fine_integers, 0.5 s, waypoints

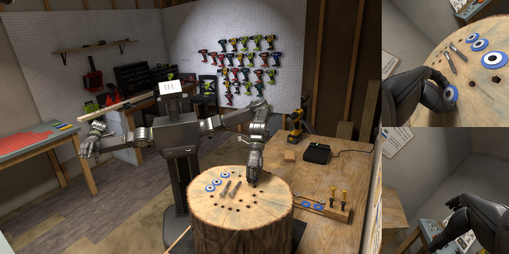R 420 -370 1099, 64 0 -77, 77 0 64, 81, tips 13 -10 103, 18 89 104, 3 90 105, -11 90 102, -24 88 86. L 547 306 968, 0 0 -100, -89 46 0, 36, tips 13 -16 104, 20 -64 105, 5 -64 104, -8 -34 53, -18 -33 48. Base. Camera 1349 65 1566, -92 2 -38, 7 99 -12
42003,-36993,109942,18163,18186,6606,8060,1258,-1036,10329,1774,8900,10427,332,8964,10527,-1054,8993,10217,-2367,8786,8575,54709,30554,96784,-16230,26852,15,3585,1308,-1555,10419,1963,-6420,10525,524,-6380,10437,-790,-3404,5322,-1824,-3300,4812,0,0,0

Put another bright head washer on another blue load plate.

42018,-36998,109934,18163,18187,6603,8060,1252,-1034,10329,1776,8898,10428,330,8961,10529,-1056,8989,10218,-2367,8783,8577,53825,32344,100249,-16298,26823,21,3577,1298,-1430,10431,1962,-6360,10526,547,-6408,10534,-891,-3386,5530,-1711,-3294,5019,-1,3,5
